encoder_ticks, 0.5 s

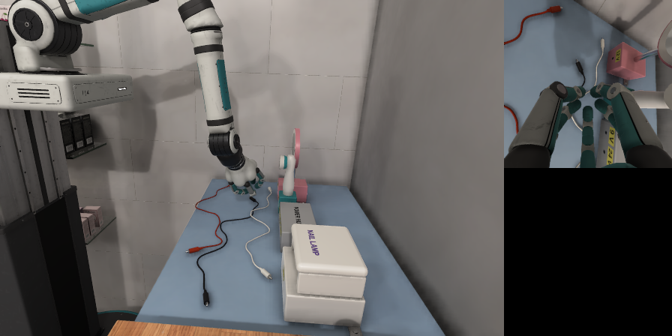R joints -1 62 108 -75 -39 116, 566 159 97, 28 61 -74, 83 -55 -14, 24, tips 0 -20 147, 19 -6 147, 12 16 147, -12 16 147, -19 -6 147. Torso joints 931. Base. Camera 610 -741 467, -4 95 -32, 100 6 4
2041,2758,3280,1192,1604,3364,24,0,-20,147,19,-6,147,12,16,147,-12,16,147,-19,-6,147,931,0,0,2048

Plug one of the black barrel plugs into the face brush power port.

2022,2828,3107,858,1569,3501,24,0,-20,147,19,-7,146,12,16,147,-12,16,147,-19,-6,147,931,0,0,2048
